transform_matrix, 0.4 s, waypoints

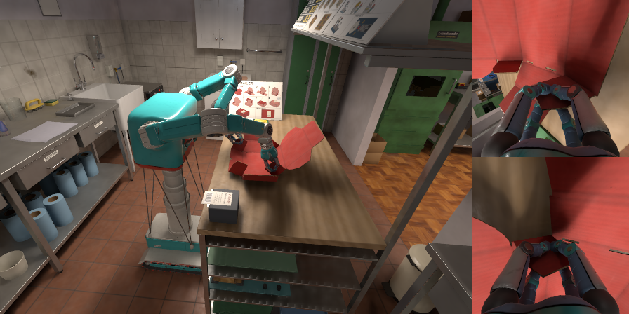R 589 -165 55, 31 -3 -95, -76 60 -27, 3, tips 0 -8 123, 6 0 123, 0 8 123, -6 0 122. L 407 72 69, 65 5 -76, -48 -75 -46, 1, tips 0 8 122, 7 0 122, 0 -7 123, -7 0 122. Base. Camera 479 -1111 688, -7 85 -52, 100 10 3
right matrix: -0.573 -0.757 0.314 0.589 -0.802 0.596 -0.025 -0.165 -0.168 -0.266 -0.949 0.055; gripper: 0.003; thumb: 0.000 -0.008 0.123; index: 0.006 0.000 0.123; middle: 0.000 0.008 0.123; ring: -0.006 0.000 0.122
left matrix: 0.588 -0.476 0.654 0.407 -0.660 -0.749 0.048 0.072 0.467 -0.460 -0.755 0.069; gripper: 0.001; thumb: 0.000 0.008 0.122; index: 0.007 0.000 0.122; middle: 0.000 -0.007 0.123; ring: -0.007 0.000 0.122
base: 0.000 0.000 0.000

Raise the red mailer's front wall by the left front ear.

right matrix: -0.568 -0.758 0.320 0.589 -0.805 0.592 -0.029 -0.165 -0.168 -0.274 -0.947 0.055; gripper: 0.000; thumb: 0.001 0.014 0.106; index: -0.027 0.000 0.092; middle: 0.001 -0.025 0.094; ring: 0.026 0.000 0.091
left matrix: 0.667 -0.611 0.427 0.440 -0.680 -0.733 0.011 0.079 0.306 -0.298 -0.904 0.069; gripper: 0.000; thumb: 0.000 -0.016 0.104; index: -0.026 0.000 0.093; middle: 0.000 0.028 0.091; ring: 0.024 0.000 0.094
